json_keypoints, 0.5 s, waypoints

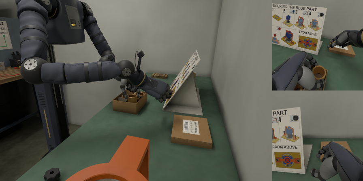R 620 -222 111, 21 64 -74, 95 -31 0, 22, tips 16 21 124, 15 73 125, 6 43 74, -10 41 65, -22 39 59. L 473 -176 84, 28 -58 -77, -90 -44 0, 27, tips 13 -18 124, 14 -74 125, 6 -45 63, -10 -43 56, -22 -42 51. Base. Camera 620 -928 385, -16 93 -34, 99 17 -1
{"right": {"points": [595.1, -298.4, 200.2, 599.9, -215.4, 111.1, 640.0, -228.6, 110.9], "thumb": [15.5, 21.0, 124.3], "index": [15.4, 73.4, 125.3], "middle": [6.2, 43.1, 74.2], "ring": [-9.7, 40.7, 65.4], "little": [-21.6, 39.5, 59.2]}, "left": {"points": [439.3, -107.0, 176.3, 452.5, -186.3, 84.2, 494.4, -165.8, 84.3], "thumb": [13.4, -17.8, 124.3], "index": [14.4, -74.3, 125.1], "middle": [6.2, -44.8, 62.6], "ring": [-10.4, -42.5, 55.5], "little": [-21.8, -42.1, 50.7]}, "base": [0.0, 0.0, 0.000]}

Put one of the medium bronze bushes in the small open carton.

{"right": {"points": [594.8, -298.2, 200.3, 599.2, -215.2, 111.2, 640.0, -228.6, 111.0], "thumb": [15.3, 21.5, 124.3], "index": [15.3, 73.2, 125.3], "middle": [6.2, 43.2, 74.3], "ring": [-9.7, 40.7, 65.5], "little": [-21.4, 39.5, 59.3]}, "left": {"points": [438.6, -106.6, 164.2, 458.6, -182.5, 72.1, 486.7, -168.8, 72.2], "thumb": [15.6, -38.9, 120.3], "index": [17.1, -54.5, 120.3], "middle": [6.3, -44.9, 62.6], "ring": [-10.6, -42.8, 55.2], "little": [-21.0, -41.3, 51.2]}}
